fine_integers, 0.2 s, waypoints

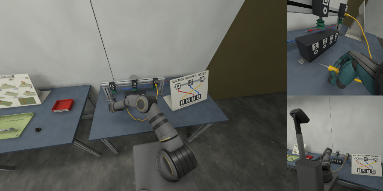R 553 229 44, 48 16 -86, 14 -99 -10, 4, tips 14 25 91, 15 46 92, 6 38 53. Base. Head -9 49. Camera 17 148 782, 65 -10 -75, -15 -99 0
55265,22944,4353,-29064,-1694,-7651,402,1414,2538,9053,1541,4629,9239,565,3773,5295,0,0,0,-1501,8495

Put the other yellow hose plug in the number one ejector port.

55286,21130,3476,-29425,-7,-7432,0,1427,2833,8852,1675,3895,8830,566,3776,5287,14,-3,1,-1497,8496
